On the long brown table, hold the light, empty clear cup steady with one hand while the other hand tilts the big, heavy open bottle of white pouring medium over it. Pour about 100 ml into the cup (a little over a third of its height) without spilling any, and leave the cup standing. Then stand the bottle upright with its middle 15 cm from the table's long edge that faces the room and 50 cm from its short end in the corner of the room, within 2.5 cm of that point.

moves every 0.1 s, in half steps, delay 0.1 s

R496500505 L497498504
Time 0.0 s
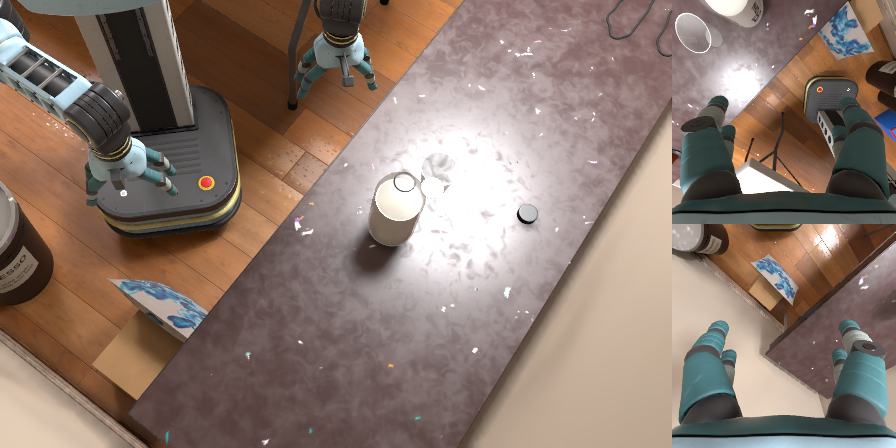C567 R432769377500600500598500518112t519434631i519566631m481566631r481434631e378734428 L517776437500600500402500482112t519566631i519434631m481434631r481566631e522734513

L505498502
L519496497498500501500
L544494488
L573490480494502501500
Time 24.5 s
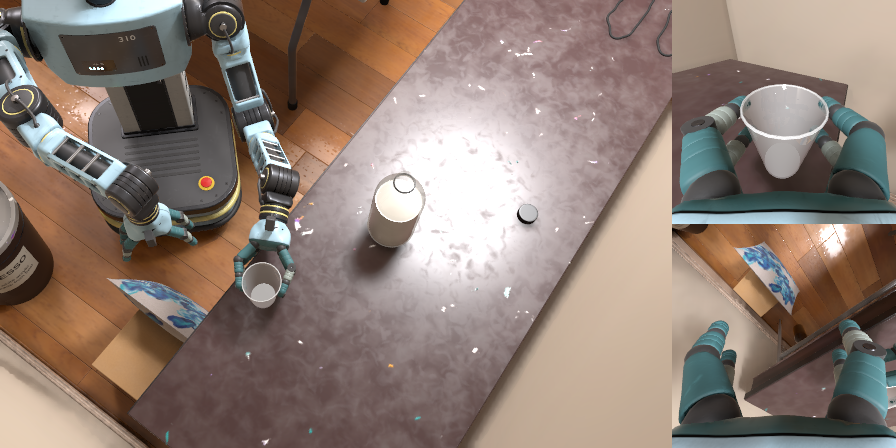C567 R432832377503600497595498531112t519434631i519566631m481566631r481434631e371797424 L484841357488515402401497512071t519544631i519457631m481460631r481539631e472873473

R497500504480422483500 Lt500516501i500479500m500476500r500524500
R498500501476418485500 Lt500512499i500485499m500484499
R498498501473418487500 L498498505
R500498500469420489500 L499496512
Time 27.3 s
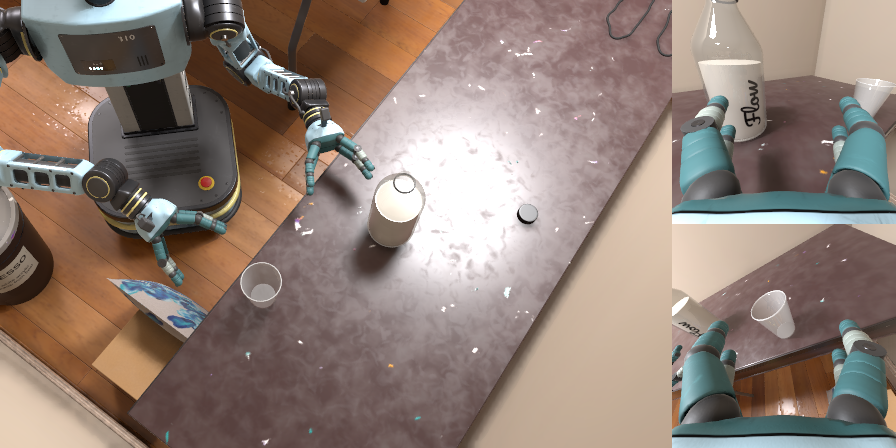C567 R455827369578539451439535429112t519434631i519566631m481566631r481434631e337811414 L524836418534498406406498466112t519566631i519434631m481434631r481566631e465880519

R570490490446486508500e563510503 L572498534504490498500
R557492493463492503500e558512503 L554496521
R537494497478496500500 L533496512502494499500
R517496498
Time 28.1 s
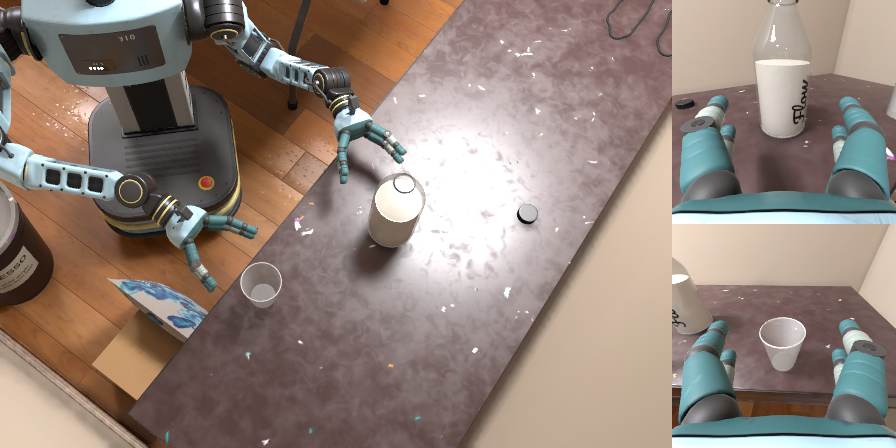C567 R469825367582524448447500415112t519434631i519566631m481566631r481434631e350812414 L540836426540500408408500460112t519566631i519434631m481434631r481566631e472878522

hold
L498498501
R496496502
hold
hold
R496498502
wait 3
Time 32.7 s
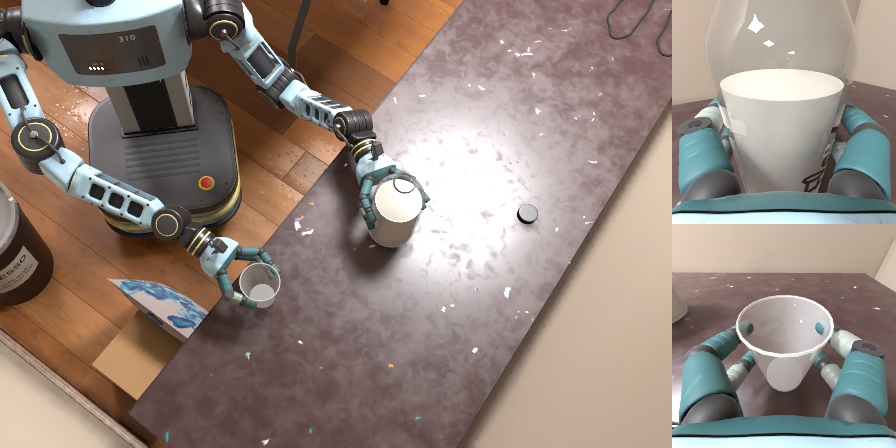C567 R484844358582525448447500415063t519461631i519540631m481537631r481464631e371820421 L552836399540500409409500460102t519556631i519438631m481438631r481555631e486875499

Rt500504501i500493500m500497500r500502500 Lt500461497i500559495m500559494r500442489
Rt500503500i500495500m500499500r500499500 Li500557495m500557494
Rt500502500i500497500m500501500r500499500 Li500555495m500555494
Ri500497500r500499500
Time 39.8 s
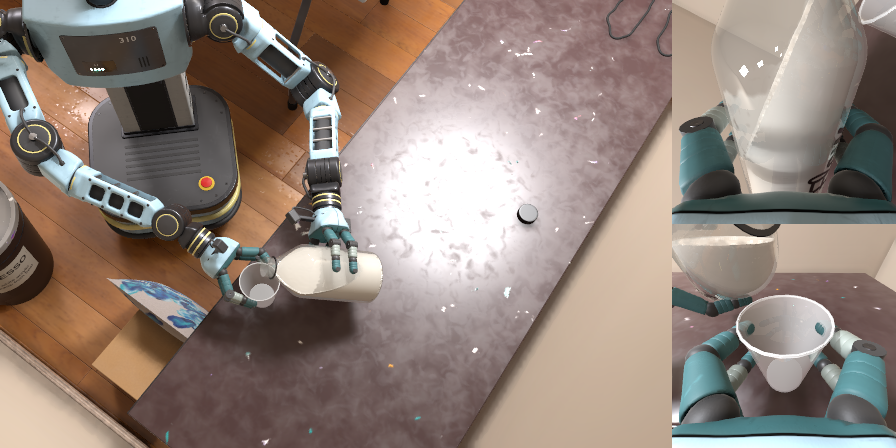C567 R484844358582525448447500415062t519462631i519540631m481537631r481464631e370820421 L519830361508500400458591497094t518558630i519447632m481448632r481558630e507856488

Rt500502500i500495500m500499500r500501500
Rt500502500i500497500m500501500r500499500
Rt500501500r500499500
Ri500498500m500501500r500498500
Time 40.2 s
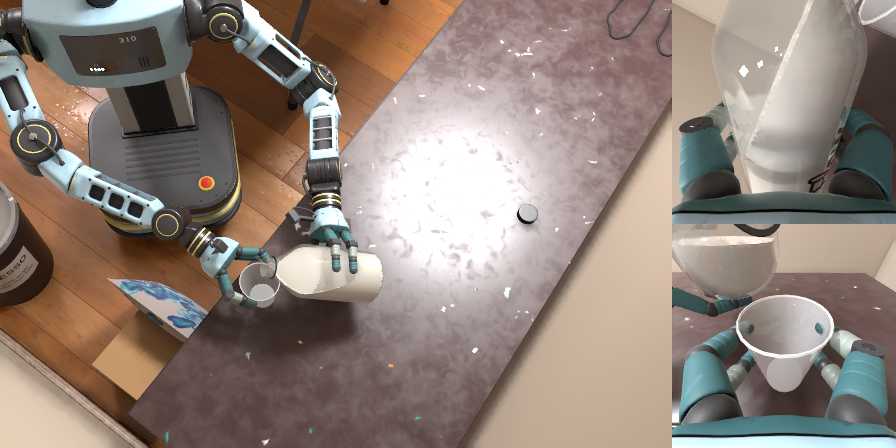C567 R484844358582525448447500415064t519461631i519541631m481538631r481463631e370820421 L519830361508500400458591497094t518558630i519447632m481448632r481558630e507856488

Ri500497500r500499500
Rt500504500i500494500m500496500r500503500
Rt500507500i500489500m500492500r500508500
Rt500508499i500487499m500490499r500509499
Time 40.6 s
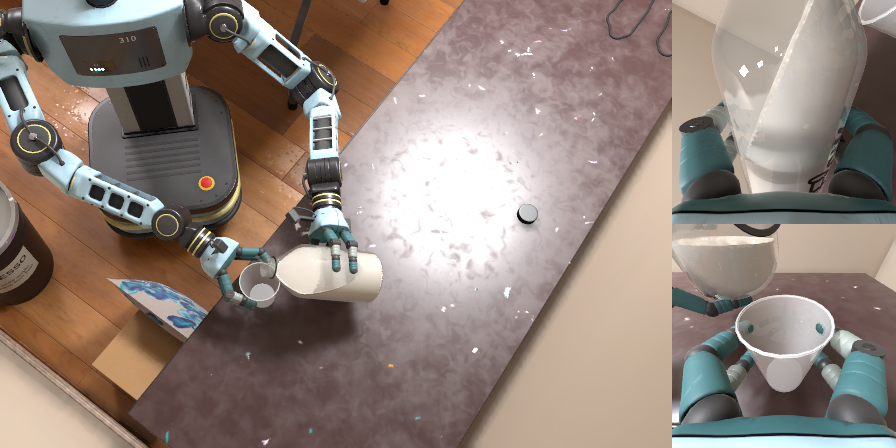C567 R484844358582525448447500415064t519461631i519541631m481538631r481462631e370820421 L519830361508500400458591497094t518558630i519447632m481448632r481558630e507856488

Rt500507500i500489500m500493500r500506500
Rt500504500i500493500m500497500r500503500
Rt500503500i500495500m500499500r500501500
Rt500502500i500497500m500500499r500499500
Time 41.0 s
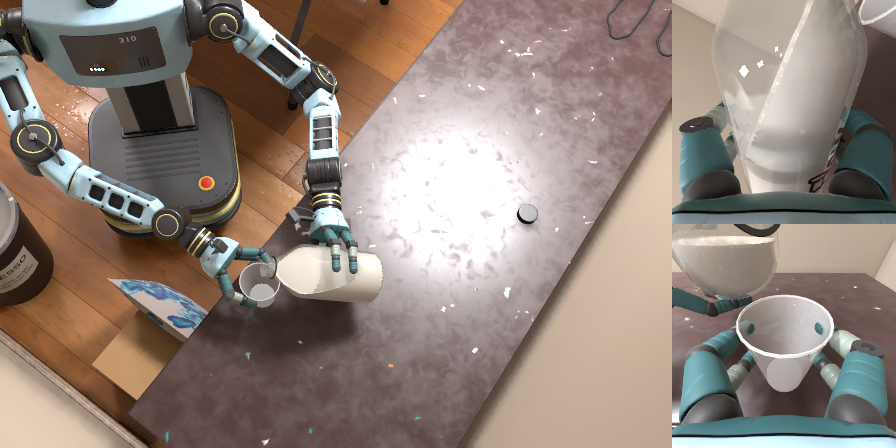C567 R484844358582525448447500415063t519461631i519540631m481537631r481463631e370820421 L519830361508500400458591497094t518558630i519447632m481448632r481558630e507856488

Rt500501500m500501500
Ri500498500m500501500r500498500
Rt500502500i500497500m500499500r500499500
Rt500505500i500492500m500494500r500505500
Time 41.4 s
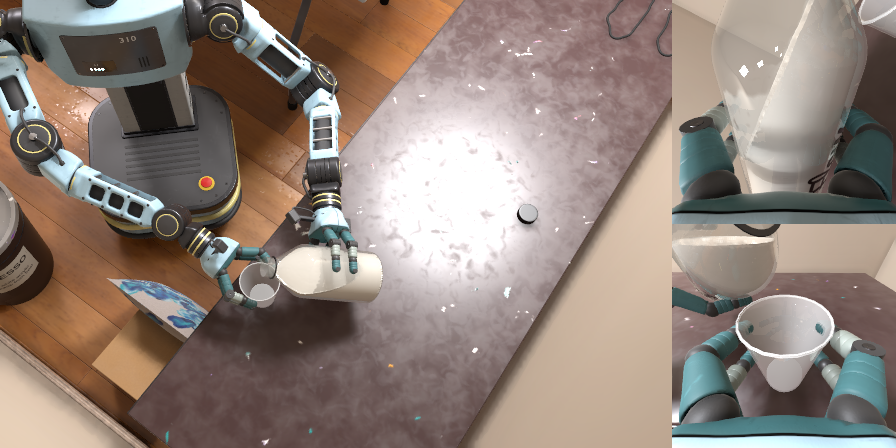C567 R484844358582525448447500415065t519461631i519541631m481539631r481462631e370820421 L519830361508500400458591497094t518558630i519447632m481448632r481558630e507856488

Rt500508499i500487499m500490499r500510499
Rt500509500i500485499m500489499r500511499
Rt500507500i500488499m500492499r500508499
Rt500505500i500492500m500496500r500504500
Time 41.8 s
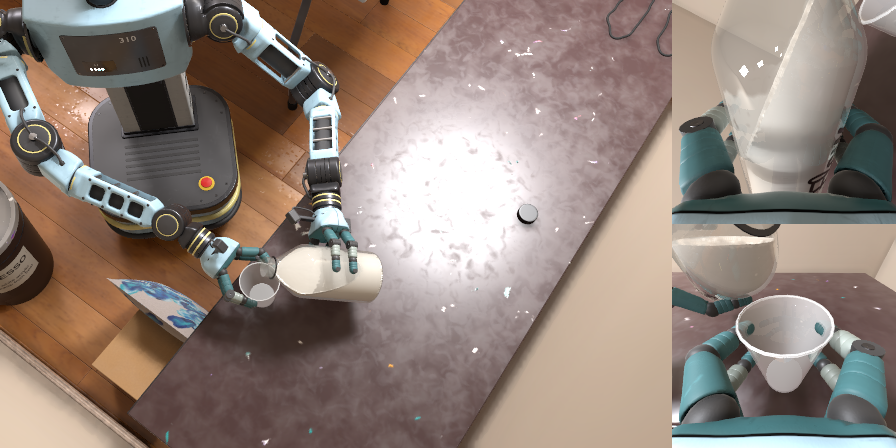C567 R484844358582525448447500415062t519462631i519540631m481537631r481464631e370820421 L519830361508500400458591497094t518558630i519447632m481448632r481558630e507856488

Rt500503500i500494500m500498500r500501500
Rt500502500i500496500m500499500r500499500
Rt500501500i500498500m500501500r500499500
Rt500501500m500502500r500498500 L497492504501500497500
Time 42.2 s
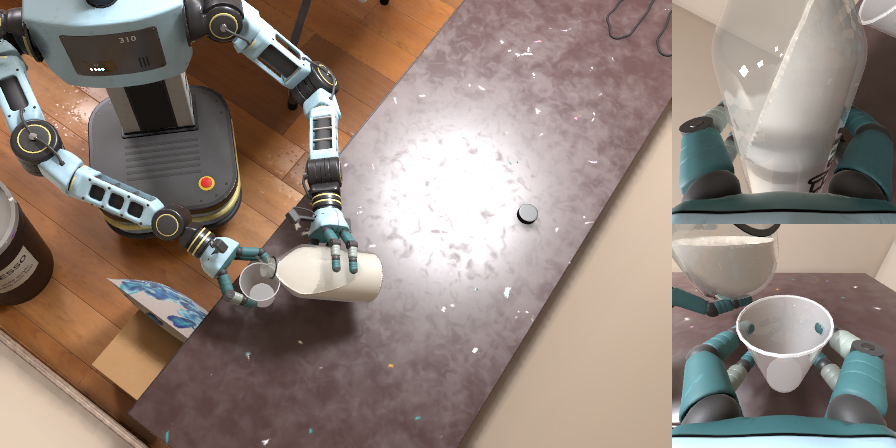C567 R484844358582525448447500415063t519461631i519540631m481537631r481462631e370820421 L519830361508500400458591497094t518558630i519447632m481448632r481558630e507856488

Rm500501500r500499500 L497492504500500496500
Rt500504500i500493500m500496500r500504500 L499492503500500491500
Rt500508499i500487499m500490499r500509499 L499492503501500488500
Rt500509499i500485499m500489499r500511499 L502490504501500484500
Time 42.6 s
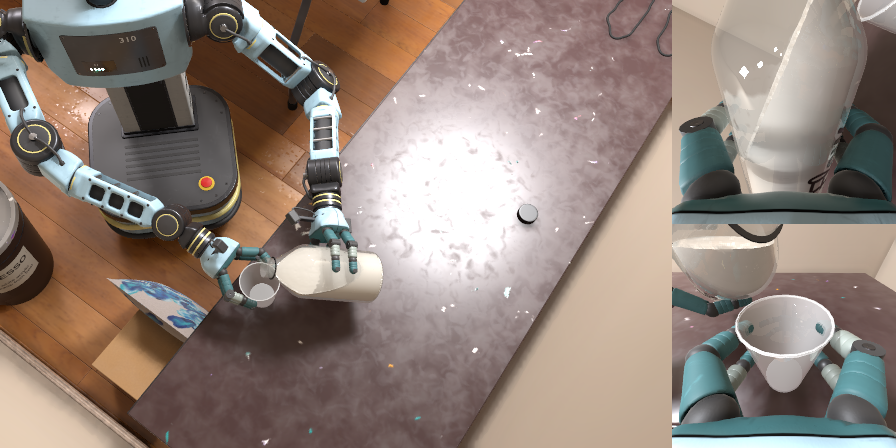C567 R484844358582525448447500415064t519461631i519541631m481538631r481462631e370820421 L519830361508500400461592497094t518558630i519447632m481448632r481558630e508856488

Rt500508499i500488499m500492499r500508499 L503488505502500483500
Rt500504500i500492500m500496500r500504500 L505486504501500481500
Rt500503500i500495500m500498500r500501500 L505484504502500483500
Rt500501500i500496500m501500500r500499500 L505482504501500481500
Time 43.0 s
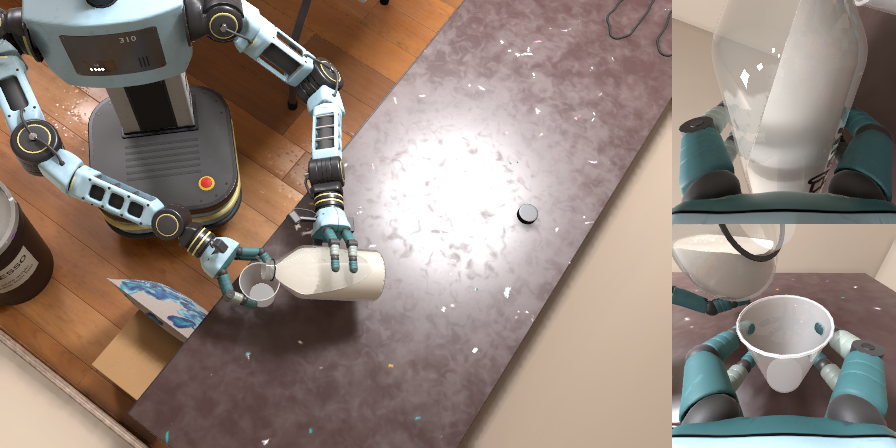C567 R484844358582525448447500415062t519462631i519540631m481537631r481464631e370820421 L520830361508500400470595498094t518558630i519447632m481448632r481558630e510854488

Ri500497500m500501500r500499500 L503480505501500484500
Rt500501500i500498500m500501500r500499500 L500480504501500484500
Rm500501500r500499500 L499480503500500487500
Ri500497500r500500501 L497482504501500488500
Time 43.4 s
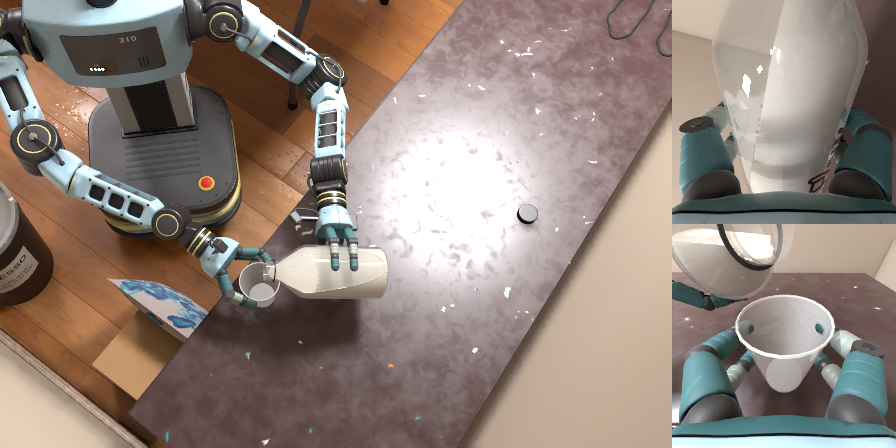C567 R484844358582525448447500415064t519461631i519541631m481538631r481462631e370820421 L521828361508500400479598498094t518558630i519447632m481448632r481558630e512851489

Rt500504500i500493500m500496500r500504500
Rt500507500i500489499m500492499r500508499
Rt500508500i500487499m500490499r500509499
Rt500506499i500490499m500493499r500506499
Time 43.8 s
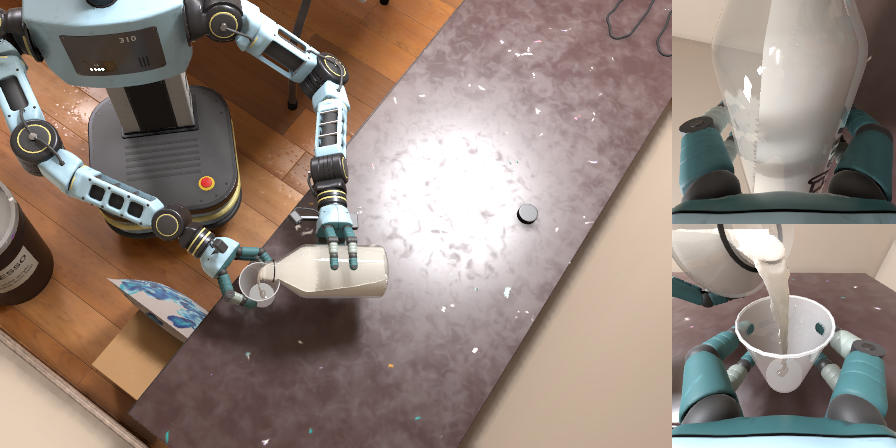C567 R484844358582525448447500415063t519462631i519540631m481537631r481463631e370820421 L521827361508500400483599499094t518558630i519447632m481448632r481558630e513850489

Rt500504500i500493500m500497500r500503500
Rt500502500i500495500m500499500r500501500
Rt500501500i500497500m500501500r500499500
Ri500498500m500501500r500499500
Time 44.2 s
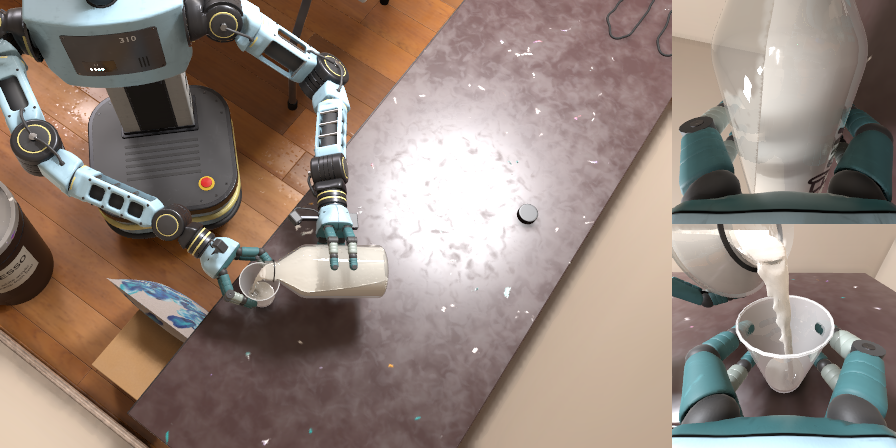C567 R484844358582525448447500415063t519461631i519540631m481537631r481463631e370820421 L521827361508500400483599499094t518558630i519447632m481448632r481558630e513850489

Rt500501500m500501500r500499500
Ri500497500
Rt500503500i500494500m500497500r500503500
Rt500506500i500491500m500494500r500506500
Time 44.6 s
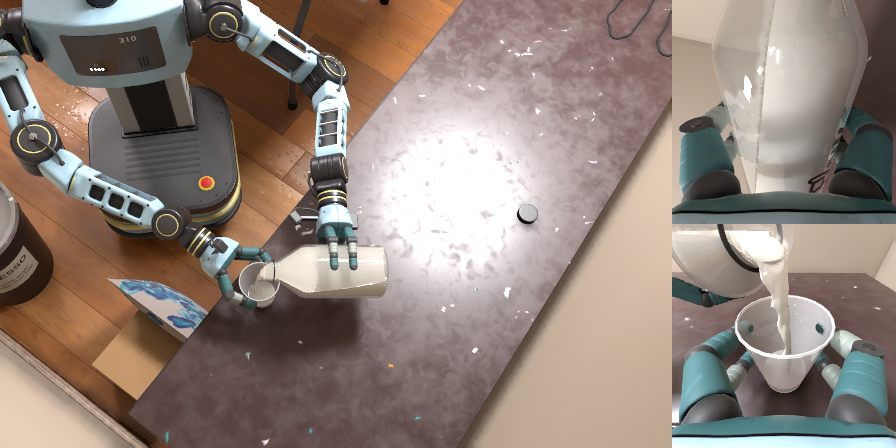C567 R484844358582525448447500415064t519461631i519541631m481539631r481462631e370820421 L521827361508500400483599499094t518558630i519447632m481448632r481558630e513850489

Rt500507500i500489500m500492500r500508500
Rt500506500i500491500m500494500r500506500
Rt500504500i500493500m500497500r500503500
Rt500502500i500495500m500499500r500501500
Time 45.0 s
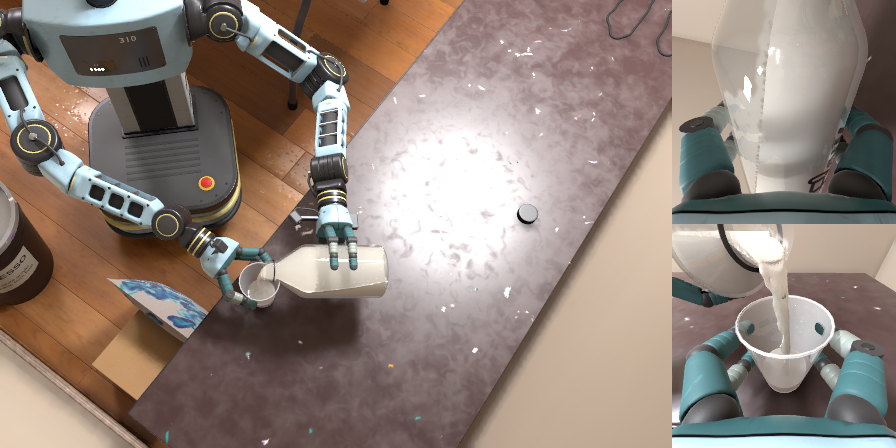C567 R484844358582525448447500415062t519462631i519540631m481537631r481463631e370820421 L521827361508500400483599499094t518558630i519447632m481448632r481558630e513850489

Ri500497500m500501500r500499500
Rt500501500i500498500r500499500
Rm500501500r500499500
Rt500503500i500495500m500498500r500502500
